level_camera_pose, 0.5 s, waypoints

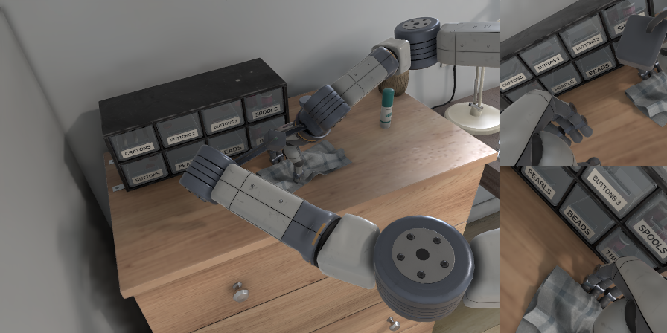R 14 542 656, -1 100 1, -54 -2 84, 49, tips 15 16 124, 21 82 126, 4 80 126, -13 79 122, -29 84 110. L -91 485 523, 15 97 20, 43 12 -89, 25, tips 15 -27 124, 21 -67 125, 4 -68 125, -13 -68 122, -28 -70 109. Camera 558, -8 62 78, 99 12 0
R504636414499600501446498584049t500500500i500500500m500500500r500500500l500500500 L477621381515597520543512411025t500500500i500500500m500500500r500500500l500500500

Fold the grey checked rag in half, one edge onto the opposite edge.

R504636414499600502446498584086t500475499i500510499m500512500r500515500l502509497 L477621381515597520543512411026t500501500
